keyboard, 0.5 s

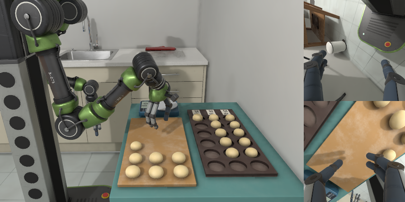R 23 418 830, 1 100 0, -65 1 -76, 56, tips 0 -37 145, 12 36 146, -12 36 146. L -308 638 1163, 20 76 -62, -24 65 72, 126, tips 0 75 145, 12 -74 147, -12 -74 147. Base. Camera 1351, -1 38 93, 100 2 0

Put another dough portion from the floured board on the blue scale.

R> a69 f7 s60 e4
